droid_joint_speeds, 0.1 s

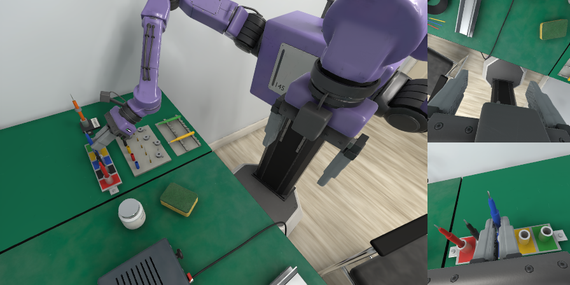R joints 128 49 20 112 0 50 109, 621 -345 94, 85 -15 -50, -18 -98 0, 10. L joints 151 34 55 103 -9 -106 86, 431 137 340, 0 0 -100, 0 -100 0, 94. Torso joints 662. Base. Camera 692 182 600, -51 -44 -74, -71 70 7

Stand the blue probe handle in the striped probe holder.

[-0.06, 0.00, 0.02, -0.02, -0.05, 0.01, 0.03, 0.93, 0.00, 0.00, 0.00, 0.00, 0.00, 0.00, 0.00, 0.00, 0.000, 0.000, 0.000, 0.00]
